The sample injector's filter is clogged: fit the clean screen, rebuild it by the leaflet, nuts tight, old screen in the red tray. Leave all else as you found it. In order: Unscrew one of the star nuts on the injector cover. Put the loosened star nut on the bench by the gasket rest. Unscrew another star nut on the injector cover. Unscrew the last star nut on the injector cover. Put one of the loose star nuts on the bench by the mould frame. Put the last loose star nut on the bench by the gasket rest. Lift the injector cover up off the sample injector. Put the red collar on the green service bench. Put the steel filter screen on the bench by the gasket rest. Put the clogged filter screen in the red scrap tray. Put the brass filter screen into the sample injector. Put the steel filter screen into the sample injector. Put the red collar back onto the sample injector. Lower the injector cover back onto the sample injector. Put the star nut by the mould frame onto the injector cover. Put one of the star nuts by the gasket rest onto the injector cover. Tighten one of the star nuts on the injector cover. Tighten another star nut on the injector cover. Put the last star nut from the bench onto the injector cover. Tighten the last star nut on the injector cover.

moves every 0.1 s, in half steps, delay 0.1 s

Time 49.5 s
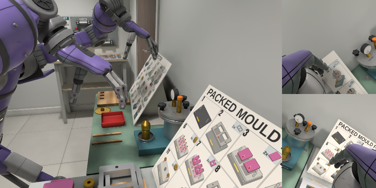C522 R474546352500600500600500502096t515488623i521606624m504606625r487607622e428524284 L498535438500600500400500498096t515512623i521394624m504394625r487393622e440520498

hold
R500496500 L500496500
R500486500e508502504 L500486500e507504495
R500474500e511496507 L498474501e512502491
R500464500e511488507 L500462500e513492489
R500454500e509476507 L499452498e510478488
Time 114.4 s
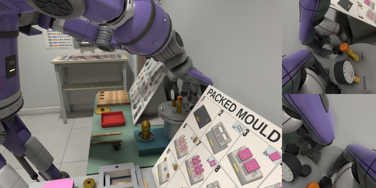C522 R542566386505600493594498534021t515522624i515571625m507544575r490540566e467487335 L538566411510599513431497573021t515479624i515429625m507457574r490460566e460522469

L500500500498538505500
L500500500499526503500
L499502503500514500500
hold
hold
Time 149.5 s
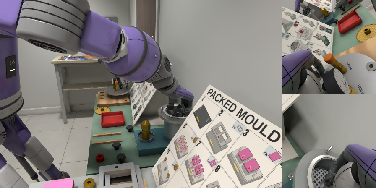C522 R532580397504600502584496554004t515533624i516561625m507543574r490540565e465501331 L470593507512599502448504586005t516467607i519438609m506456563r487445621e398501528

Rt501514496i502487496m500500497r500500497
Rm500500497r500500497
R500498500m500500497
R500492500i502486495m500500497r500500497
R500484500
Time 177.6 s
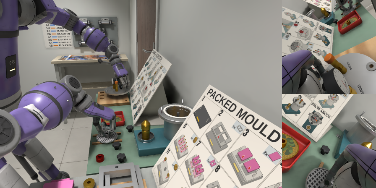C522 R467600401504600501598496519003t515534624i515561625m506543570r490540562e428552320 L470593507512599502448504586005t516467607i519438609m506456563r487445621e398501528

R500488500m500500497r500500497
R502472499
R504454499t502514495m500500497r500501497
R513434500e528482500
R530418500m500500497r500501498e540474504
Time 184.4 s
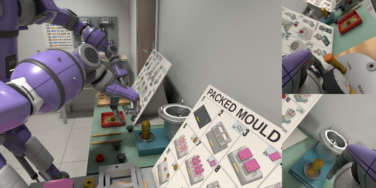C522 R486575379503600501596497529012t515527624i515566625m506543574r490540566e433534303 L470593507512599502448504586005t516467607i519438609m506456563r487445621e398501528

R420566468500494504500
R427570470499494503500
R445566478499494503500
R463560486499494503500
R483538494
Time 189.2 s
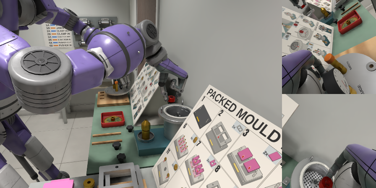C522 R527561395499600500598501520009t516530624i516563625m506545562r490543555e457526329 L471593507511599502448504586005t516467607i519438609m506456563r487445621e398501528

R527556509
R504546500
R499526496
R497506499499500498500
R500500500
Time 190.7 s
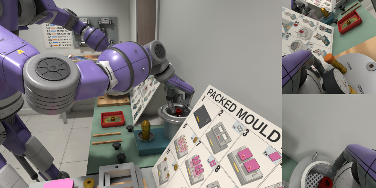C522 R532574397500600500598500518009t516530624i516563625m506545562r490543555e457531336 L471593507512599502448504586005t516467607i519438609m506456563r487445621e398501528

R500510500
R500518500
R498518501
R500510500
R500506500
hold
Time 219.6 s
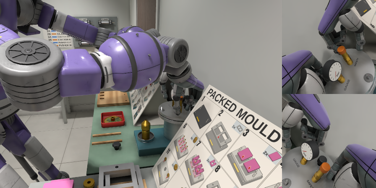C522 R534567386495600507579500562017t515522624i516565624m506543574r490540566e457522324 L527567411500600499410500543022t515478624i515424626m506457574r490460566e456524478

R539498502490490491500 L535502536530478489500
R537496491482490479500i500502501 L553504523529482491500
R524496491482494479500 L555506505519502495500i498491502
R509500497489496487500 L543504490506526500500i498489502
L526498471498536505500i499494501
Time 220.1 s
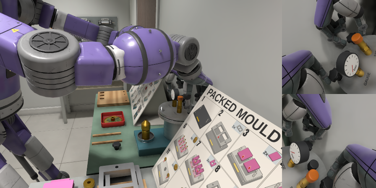C522 R542567387505600496573499568020t515522624i515572626m506543574r490540566e461519332 L536568417507598518407499537020t515478624i515429625m506457574r490460566e459521474

L511494460493534509500i500499500
L503496467494522507500i501502500
hold
L500500500500502500500
hold
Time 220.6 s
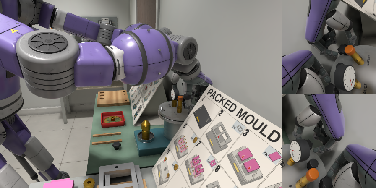C522 R542567386506600495573499569020t515522624i515572626m506543574r490540566e461519331 L538567410505599513417497555021t515478624i515428626m506457574r490460566e461519469

L500500500
hold
L501500504500496500500
L500500523501484497500
L494500543504470494500
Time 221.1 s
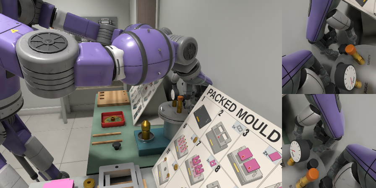C522 R542567386506600495573499569020t515522624i515572626m506543574r490540566e461519331 L538567411505599514416497554021t515478624i515428626m506457574r490460566e461519469

L479500540505462492500e488504532
L468500523504464492500
L485502493496482500500
L508502469487502505500
L508500459478516510500
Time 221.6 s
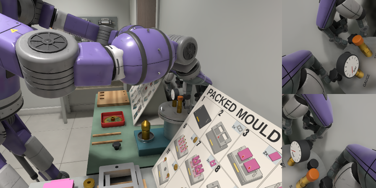C522 R542567387506600495573499569020t515522624i515572626m506543574r490540566e461519331 L534567417505599515405500532021t515478624i515428626m506457574r490460566e459521474

R498500501503502501500 L492498460472522510500
R485500506510504511500 L469498475476518509500i501504499
R469500509518508521500 L460496491485510506500
R458500503518512519500e488506473 L471482498498502501500i501509499
R460500491508514510500e483506459 L493466505508496497500i501510499
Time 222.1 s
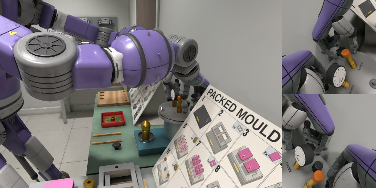C522 R538567388497600504576500565020t515522624i515572626m506543574r490540566e460520330 L530566409499600498410500543023t515478624i515423626m506457574r490460566e457523476

R493500488498508501500e496498484 L512470532519488493500i500508499
R531502491491500493500 L522494560526482490500i499503499
R543500484482502485500 L520520548524482491500i499498500
R534500466475512479500i498503500 L511536513519488495500
R507500455477518483500i498500499 L513530476504498500500i500497501
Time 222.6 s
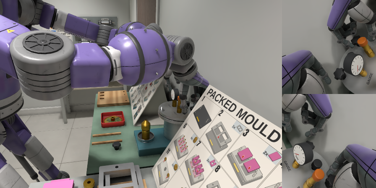C522 R540567386502600498579500561022t515522624i516575626m506543574r490540566e460520329 L533564420505599515405500532019t515478624i515430625m506457574r490460566e458520477

R482496458485518488500i499496499 L518510457491508503500
R485480476495510498500i499494499 L508498459477516506500
R493466498506498504500i500494499 L487498460471520509500e496502506
R480470533518490513500 L468500478476518509500e488506526
R460492553526486518500i501499500 L461496493485512506500i501506499
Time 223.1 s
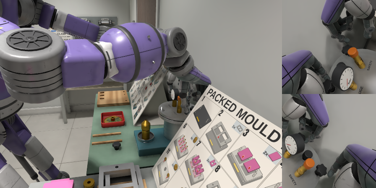C522 R538562380505600492583500555021t515522624i514572625m506543574r490540566e458518323 L534567410501600502409500541023t515478624i514423626m506457574r490460566e459521472

R467520542523488517500 L472482500496502501500i501508499
R493532515515492512500 L491466505508494497500i501509499
R525528497503494503500 L513470534519486493500i500508499
R544514492492496495500 L524492564526482490500i499506499
R544500486482504485500i499501500 L519518551524482491500i499499500
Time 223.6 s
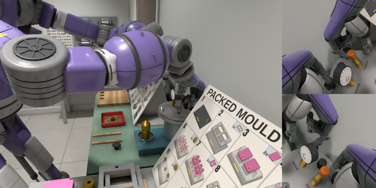C522 R536567387496600505578500562019t515522624i516569625m506543574r490540566e458521326 L532562414503600507407500537019t515478624i516431625m506457574r490460566e458520476

R532500467475512479500 L509536514519488493500
R509500450476518481500i498503501 L512530474506498500500i500497500
R489498448482520487500i498499500e487494458 L520512456491508503500i500498500
R484482470495510498500i499494500 L509498456477514508500
R491466499508498505500i499494499 L486498462472520510500
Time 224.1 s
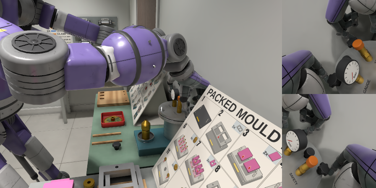C522 R539567379507599488584500554022t515522624i515575626m506543574r490540566e458519324 L536567414504599512406500534021t515478624i515428625m506457574r490460566e459521472

R478470534518490513500i500497500 L468498476476518509500
R460492553523488517500 L458496490483512506500i502506500e483506536
R466518540523490517500 L469482497496504501500i501509500
R492532514517492511500 L489466506508496497500i501510499
R525528499503494503500 L513472534519486493500
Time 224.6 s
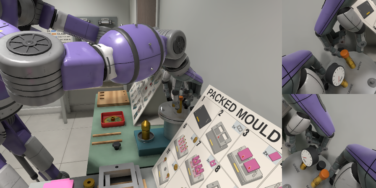C522 R533564387496600505580500560021t515522624i515572626m506543574r490540566e458519323 L529564410500600499410500543021t515478624i515427626m506457574r490460566e457522476

R547512493492496495500 L525492561526482490500
R543502484482502485500 L518518549524482491500i499499500
R535500463475512479500i498510501 L509536514519488493500i499498500
R525500446476518481500i497514501 L516530475504498499500
R524500438479520484500i495516501 L525516457491508503500
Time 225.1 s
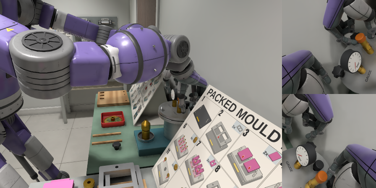C522 R538567387504600495579500561016t515522624i519562624m506543574r490540566e460520328 L533566419506598517405500531020t515478624i515429625m506457574r490460566e458520476

R534502447488512490500i493514501 L515504454480514510500i500499500
R532512477496500500500i492503500 L495502451473520512500i500498501
R509500531503480501500i499496500 L474500458474520510500
R493492545503468501500i501494500 L470496481481512505500i501503500
R492496531503462503500i502493500 L490498491489490504500
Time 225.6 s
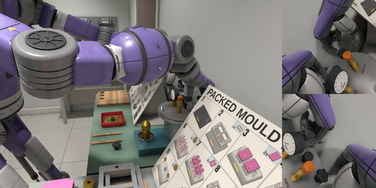C522 R543567384509599490577500564024t515522624i513578625m506543574r490540566e461518329 L533567408499600499410500543021t515478624i515427626m506457574r490460566e459522472

R499500509505460502500 L518502491499474503500
R503502497506460504500 L535500502515476499500e519480465
R500502496506462504500 L535498519528486496500
R498498501503468503500 L523498521528494496500
R498500501503476501500 L509500507520498497500
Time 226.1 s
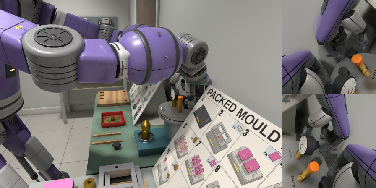C522 R542567386508600497551498586021t515522624i515572626m506543574r490540566e462517334 L538567410500600508404497529021t515478624i515428625m506457574r490460566e461520468

R500500500500486500500
L499500498
R502500499500500500500
hold
hold
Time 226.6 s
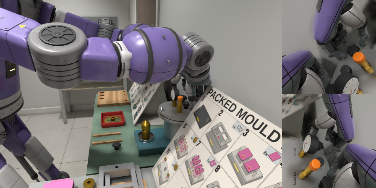C522 R542567386508600498543498590021t515522624i515572626m506543574r490540566e463517336 L538567410501599514404497529021t515478624i515428625m506457574r490460566e462519465

Ri500497500 Lt500499501i500503500
Rt500503501i500495500 Lt500496501i500505500
Ri500495500 Lt500496500i500505500
Rt500504500i500494500 Lt500494500i500505500
Rt500505500i500494500 Lt500499500i500505500
Rt500505500i500497500 Li500506500
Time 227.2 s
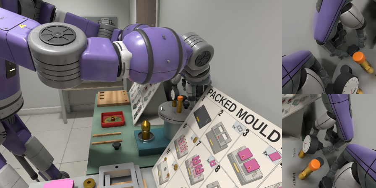C522 R542567387508600498543498590015t515525625i515567626m506543574r490540566e463517336 L538567410501599514404497529015t515475625i516433626m506457574r490460566e462519465

Rt500505500i500499499 Lt501481494i502517494m500500499r500500499
Rt500509498i501488497m500500499 Lt504463485i506533484m500500497r500500497
Rt502526490i505470488m500500497r500500497 Lt504460482i507536481
Rt505541479i509456476 Lm500500497r500500497
R499500498500502500500t506545475i510454472m500500497r500500497 L500498500500502500500t503458479i508539478m500500497r500500497
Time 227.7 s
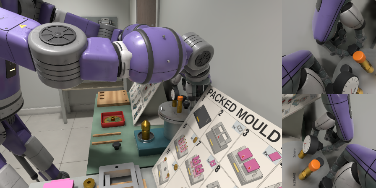C522 R542567387508600498543498590010t515529624i515564625m506543572r490540564e463517336 L538567411501599514404496528010t516472624i515437625m506456571r490460563e462519465

R499500498500514500500t507545475m500500497r500500497 L500498500500514500500t504455476i509542474m500500497
R500500500500526500500i510454471m500500497r500500497 L499498498500526500500m500500497r500500497
R501500502500532500500i510453471m500500497r500500497e493500475 L499498498499532498500m500500497
R503500501500534500500m500500497r500500497 L501498497499534498500i509543473m500500497r500499497
R502498499500536500500 L502498499500534500500
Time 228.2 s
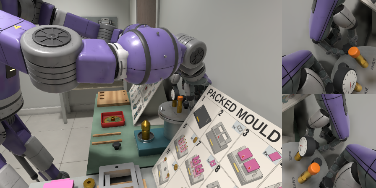C522 R542567387507600497559498581008t511531623i516565625m506543568r490540560e462518333 L538567411503599514410497544009t517470624i515435625m506456566r490459559e462519467

R504498499500536500500t512543476m500500497r500501498 L502498499500534500500t503458477i509544473m500500497r500499498
R504498499500536500500 L501498497499534498500
R503498497499534498500t515543476m500501497r500501498 L501498497497534499500
R503498497499536498500 L501496497497536499500m500499499r500499499
R503498497500536500500t517543475i509454472r500501499 L503496497500534500500
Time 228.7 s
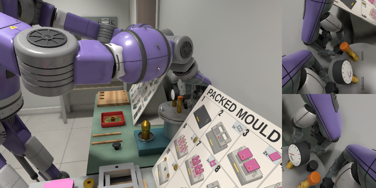C522 R542567387506600495580498560008t508531623i517564625m506544564r490542557e461518330 L538567411507599513427496569009t517469623i515435625m506456563r490458556e461518470

R503498497498536501500 L503496497499522498500
R503498497498534501500
R503498497498522501500t518543475r500501500
R503498497500510500500
hold
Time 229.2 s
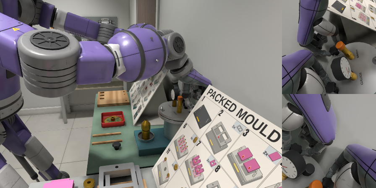C522 R542567387505600494592498539008t509531623i517565625m506544563r490543556e461519331 L538567411509599512436496577009t518470623i515435625m506455562r490457556e461518470

hold
R503498497498502501500t514535484i505463482 Lt499467485i507536482
R501498497498498501500t505513497i501486496 L503498497500496500500t499488496i502513496
R500498496498476501500t500499500i500501500 L503498497500470500500t500501500i500499500
R500500496500450500500 L501498497500440500500i500498500
R500500496500436500500t500499500i500502500 L501500497500424500500t501500500i500497500e503500486
